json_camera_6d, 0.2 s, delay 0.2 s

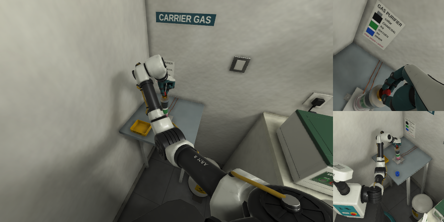R -14 -104 701, -1 74 67, 42 -60 68, 8, tips 15 38 124, 24 60 126, 6 62 125, -10 40 65, -22 39 59. Base. Head -25 40. Camera 618, 1 -74 -67
{"arm": {"position": [-0.014, -0.104, 0.701], "rotation": [-0.908, -0.287, 0.306, 0.419, -0.603, 0.678], "gripper": 0.008, "thumb": [0.015, 0.038, 0.124], "index": [0.024, 0.060, 0.126], "middle": [0.006, 0.062, 0.125], "ring": [-0.010, 0.040, 0.065], "little": [-0.022, 0.039, 0.059]}, "base": [0.000, 0.000, 0.000], "head": [-0.433, 0.704]}

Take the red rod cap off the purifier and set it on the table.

{"arm": {"position": [-0.013, -0.107, 0.698], "rotation": [-0.923, -0.262, 0.280, 0.383, -0.613, 0.691], "gripper": 0.000, "thumb": [0.017, 0.057, 0.117], "index": [0.022, 0.049, 0.122], "middle": [0.006, 0.054, 0.121], "ring": [-0.010, 0.040, 0.060], "little": [-0.020, 0.040, 0.055]}, "base": [0.000, 0.000, 0.000], "head": [-0.432, 0.704]}
